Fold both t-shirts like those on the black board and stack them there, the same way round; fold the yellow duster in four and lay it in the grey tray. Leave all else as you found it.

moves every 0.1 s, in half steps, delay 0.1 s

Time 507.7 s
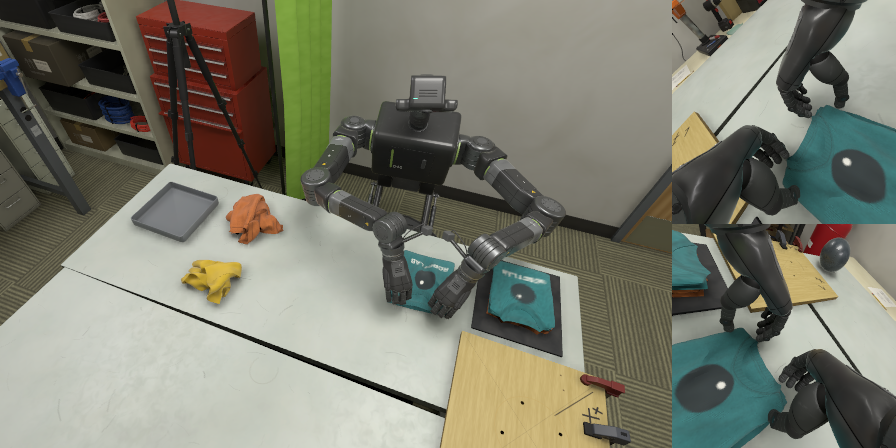C547 R558739413507597523523521405040t515519625i521574625m504574625r488575622l472577609e495700482 L587738404508597524573479565040t515481624i521426626m504426625r487425622l472423609e663700454

hold
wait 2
R498508504 L500508504
R498518504500498500500e498506502 L500518506500498500500
R498526504 L500526508500496500500
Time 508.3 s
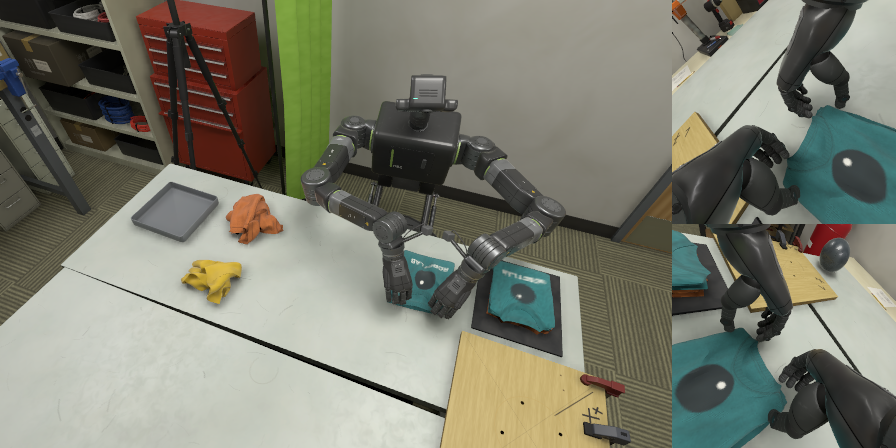C547 R558739413507597523523521405040t515519625i521574625m504574625r488575622l472577609e495700482 L587739404507597523573479565040t515481624i521426626m504426625r487425622l472423609e663700454

R500524504500496498500 L500524508
R500526506 L500524508498498500500
R498526506500498500500 L500526508500498500500e504506502
R498524506498498500500 L502526508500498500500
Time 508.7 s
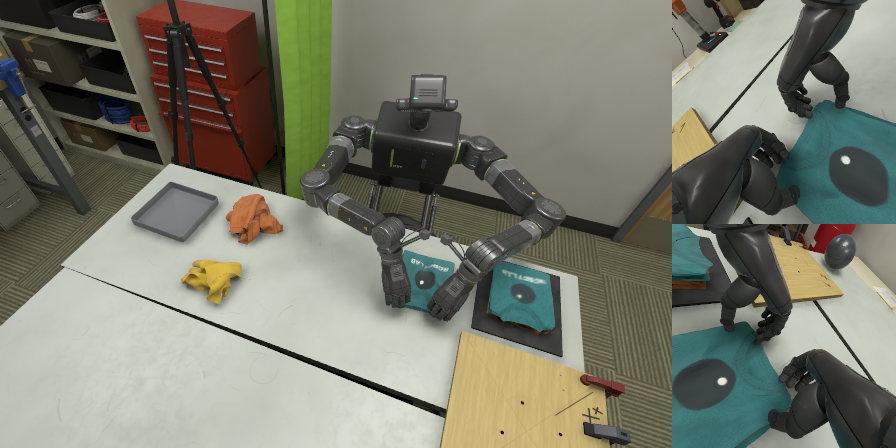C547 R558744414507597524525521405040t515519625i521574625m504574625r488575622l472577609e494702482 L587744405507597523571479567040t515481624i521426626m504426625r487425622l472423609e664702455

R500522506 L502522506500498500500
R500516504500498500500 L500514506
hold
R498506502m500502501 Lm500499501
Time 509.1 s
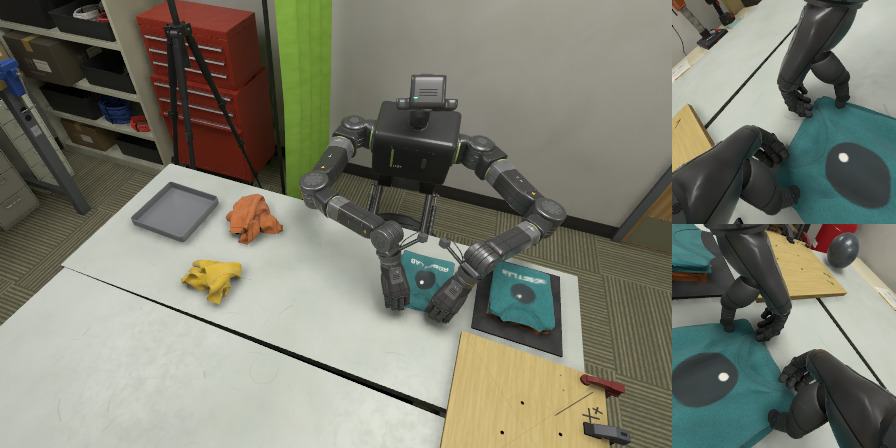C547 R558748414507597523526520406039t515519625i521574625m504573624r488575622l472577609e493705483 L587748406506597523571479568040t515481624i521426625m504426625r487425622l472423609e666703455

hold
hold
R498506506t500505500i500496500m500497501r500496500l500496500 L500506504t500495500i500504500m500503500r500505500l500504500
R500506508r500495500l500495500 L502506506i500505500m500504500l500505500
R500506510t500505500i500496500m500497501r500495500l500495500 L502506510t500495500m500504500r500505500
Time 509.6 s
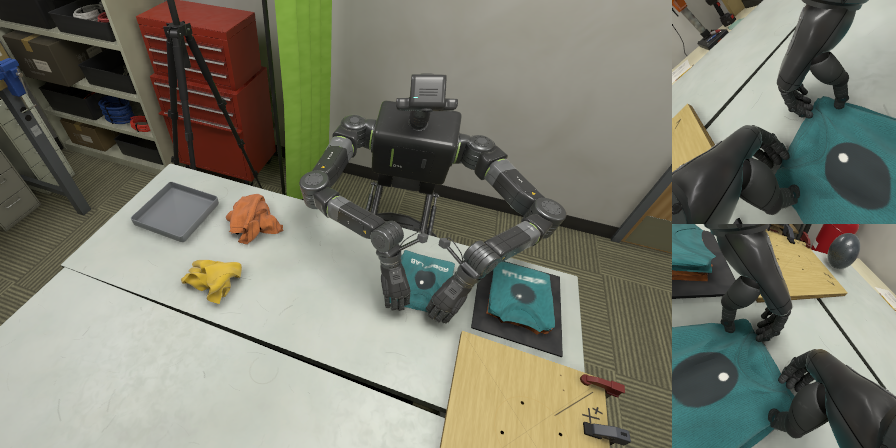C547 R558749414506597523526520406034t515521625i521571625m504570624r488573622l472575609e493705483 L587748406506597523571480568035t515479624i521429625m504428625r487428622l472425609e666703455

R500506510t500505500i500496500m500497501r500495500l500495500 L504506510t500495500i500504500m500504501r500505500l500505500
R500506510t500505500m500497501r500495500l500495500 L504506510i500504500m500504501r500505500l500505500
R500506510t500505500i500497501m500497501r500495500l500495500 L504506510t500495500m500504501r500505500l500505500
R500506510t500505500i500497501m500497501r500495500l500495500 L502506510t500495500i500504500m500505500r500505500l500506500
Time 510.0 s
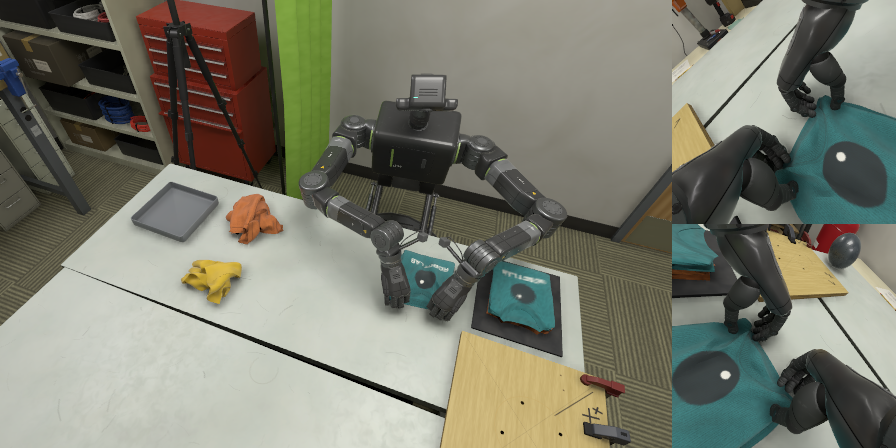C547 R558749415506597523526520406024t515527625i521566625m504565624r488567622l472568609e493705483 L587749407506597523571480568025t515474625i521435625m504434625r487434622l472432609e666704456

R500506510t500505500i500496500m500497501r500495500l500495500 L502506510t500495500m500505500r500505500l500506500
R500506510t500505500i500494500m500497501r500495500l501494500 L504506508t500494500i500504501m500506500r500506500l501506500
R500508510t499506500i500494500m500496501r500495500l501494500 L504506508t499493500i500504501m500506500r500506500l501506500
R500508510t499507500i500495500m500496501r500495500l500494500 L504506510t499493499i500505500m500506499r500506500l500506500
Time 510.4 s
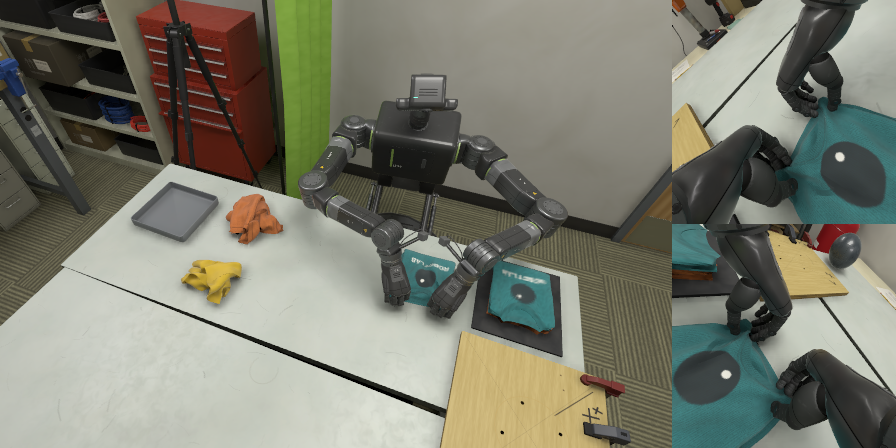C547 R559749416507597523526520406015t516531625i521561626m504560625r488561622l472562609e492705483 L587749408506597523571480568017t516471625i521438626m504439626r487441622l472439609e667704456

R500508510t499507499i500494499m500496500r500495500l500495500 L504508510t499492499i500507499m500507499r500506500l500505500
Rt500509499i500494500m500495500r500495500l500495500 Lt500491499i500507499m500507499r500506500l500506500
Rt500506499i499494500r500495500l500494500 Lt500497499m500507499r500506500l500506500
Rt499504499i499493499m500496500r500495500l500494500 Li500506500m500507499r500506499l500506500
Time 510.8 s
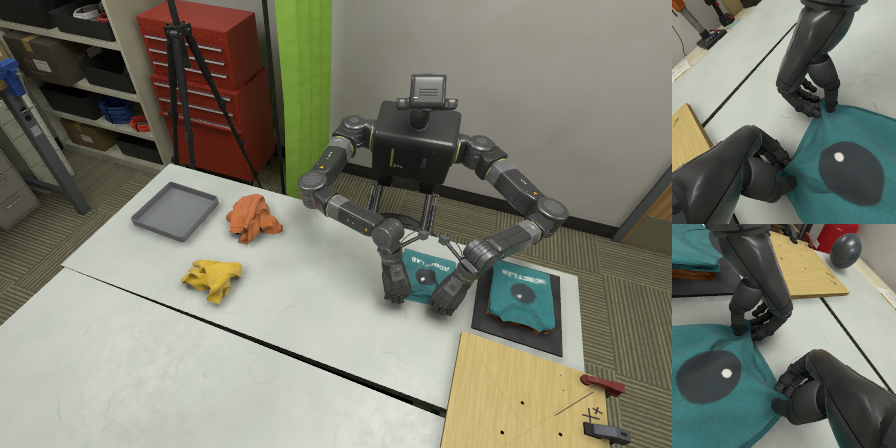C547 R559749417506597523526520406006t516535626i522556626m504556625r488554622l472555609e492705484 L587749409506597523571480568009t516467626i521444626m504443626r487448622l472446610e668704456

Ri499492498m500501500r500495500l500495500 Li500506500m500502499
Ri500492498r500495500 Li500507499
Rt500517495i499493498m500497499 Lt499490498i499505498m500504498
Rt502529490i499488495m500494498 Lt501479493i498510495m501508497
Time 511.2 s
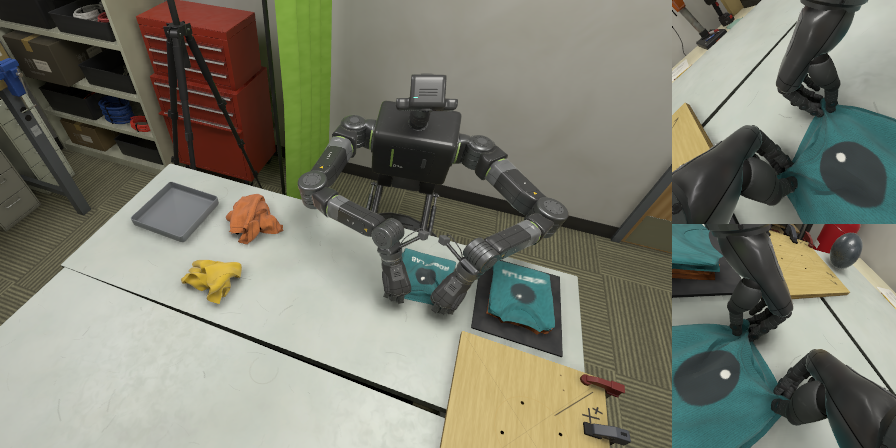C547 R559749417506597523526520406005t516534626i521551626m504556625r488549622l472549610e492705484 L587749409506597523571480568007t516469625i522448626m504445626r487452621l472451610e668704456

Rt503537483i498484491m500491496l500501500 Lt502468487i498515493m501511496
R496506504i498482491 Lt503465484i498515492m501511495
Lt503466485
Lt503466485i497516492m501511495
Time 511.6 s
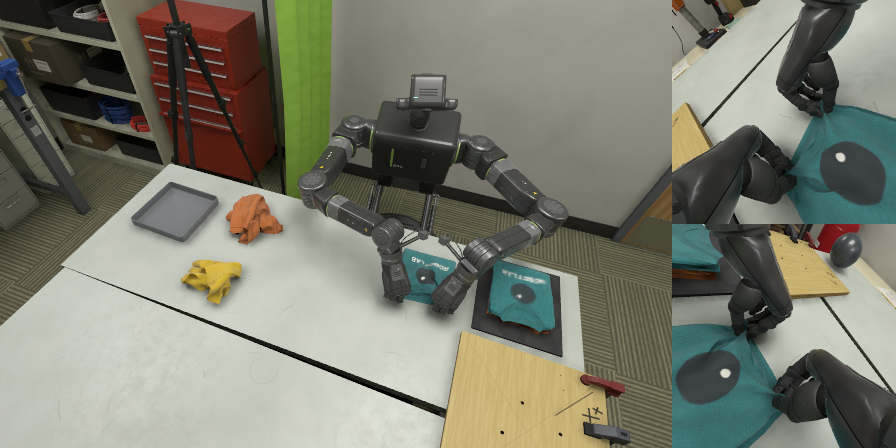C547 R559749417506597523526521406001t517538625i523553626m504555625r488547622l472550609e492705484 L588749409506597523571479568001t517465624i523451625m504448626r487453621l472451610e668704456

Ri497481492l500499500
Li495517492
R496504504 L502502504
R496494506 L502494504
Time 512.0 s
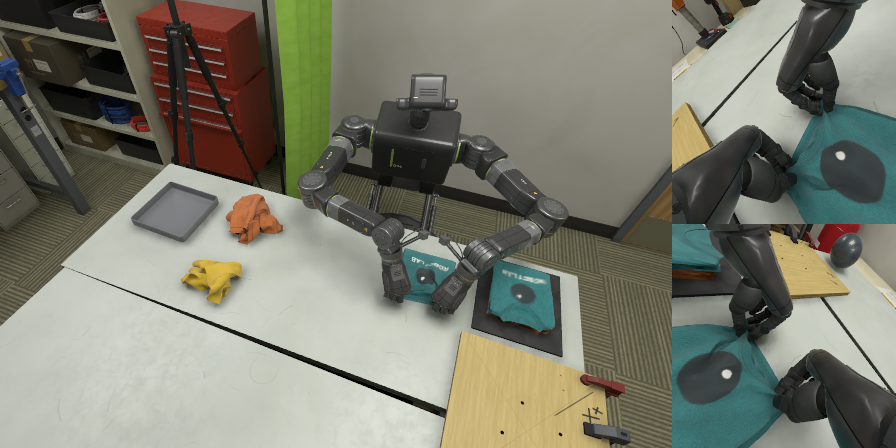C547 R559749417506597523526521406001t515538625i520553626m504554625r488547622l472549610e492705484 L588749409506597523571479568000t518464624i523449626m505448626r487453621l472451610e668704456

R496484506i500480491 L502484506498498500500
R498476506498500502500t504534484m501491497 L502476508
R500470508 L502470508496500500500
R502470508496500500500 L502468508
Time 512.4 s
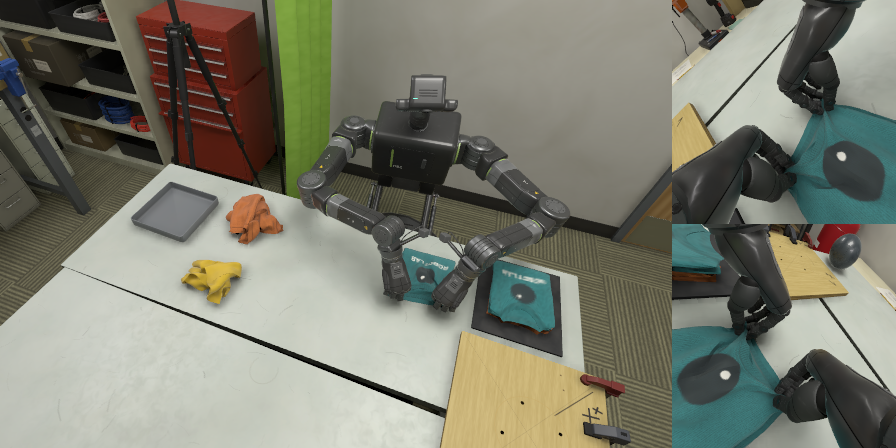C547 R559746418506597523526520406001t516538625i520553626m504554625r488547622l472549609e491704484 L588746410506597522570480568000t518463624i523449626m505448626r487453621l472451610e669703457

R500472506 L500470506
R500474506498500500500 L500472506498500500500
R500472506 L500472506
R502470508498500502500m501490495e500480500 L502472506498500500500
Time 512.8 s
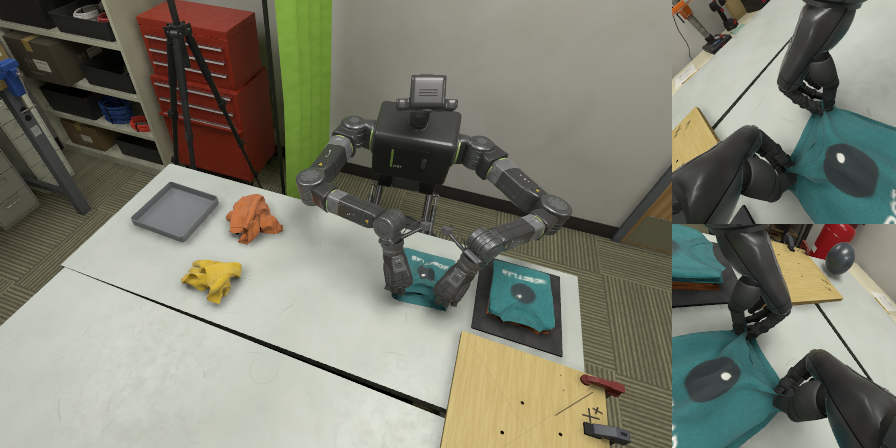C547 R559741419506598521526519405001t516538625i520553626m504554625r488547622l472549609e491702484 L588741411506598521570481569000t518463624i523449626m505448626r487453621l472451610e669701457

R502474506 L502476506
R500484504 L500484504
hold
hold
